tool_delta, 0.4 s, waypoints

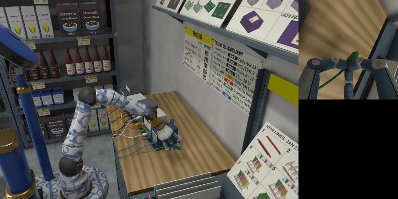R 131 844 1041, 54 84 -7, 30 -27 -91, 1, tips 0 -9 133, 5 3 131, -8 6 133. Base. Camera 1790, -1 46 89, 100 2 0

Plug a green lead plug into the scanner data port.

R498502497500500500499t500507495i493496495m509494493 B428469500
